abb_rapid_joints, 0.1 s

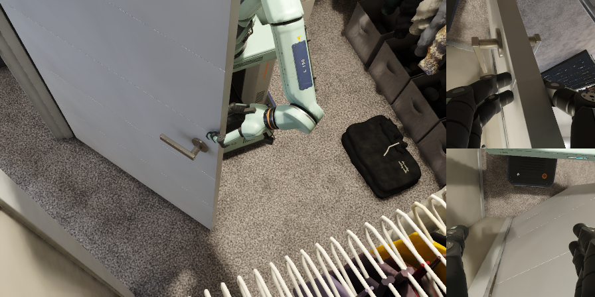R joints -35 6 3 100 -49 105 -83, 401 -95 1221, 0 0 -100, 0 100 0, 152, tips 0 -92 177, 15 90 178, -15 90 178. L joints 33 1 -57 116 10 100 80, 242 546 1054, 64 -46 -62, 68 70 19, 33, tips 0 34 176, 15 -21 177, -15 -21 177. Torso joints 485. Camera 507 1096 2197, -20 -38 -90, -92 38 5
T_ROB_R: MoveAbsJ [-34.7,5.7,3.0,99.9,-49.3,105.4,-82.9], vmax, fine, tool0;
T_ROB_R: g_MoveTo 152.3;
T_ROB_R: Set_thumb [0.0,-91.8,176.7];
T_ROB_R: Set_index [15.2,90.1,178.2];
T_ROB_R: Set_middle [-15.2,90.1,178.2];
T_ROB_L: MoveAbsJ [33.2,0.9,-56.9,115.9,10.4,99.6,79.7], vmax, fine, tool0;
T_ROB_L: g_MoveTo 32.9;
T_ROB_L: Set_thumb [0.0,34.4,176.1];
T_ROB_L: Set_index [15.2,-21.0,177.4];
T_ROB_L: Set_middle [-15.2,-20.8,177.3];
Set_torso [485.1];

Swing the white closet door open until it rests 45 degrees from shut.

T_ROB_R: MoveAbsJ [-34.7,5.7,3.0,100.0,-49.2,105.3,-82.8], vmax, fine, tool0;
T_ROB_L: MoveAbsJ [35.0,-5.8,-57.9,120.7,5.5,97.0,82.6], vmax, fine, tool0;
T_ROB_L: g_MoveTo 17.6;
T_ROB_L: Set_thumb [0.0,22.7,173.4];
T_ROB_L: Set_index [15.2,-11.6,174.5];
T_ROB_L: Set_middle [-15.2,-12.1,174.4];
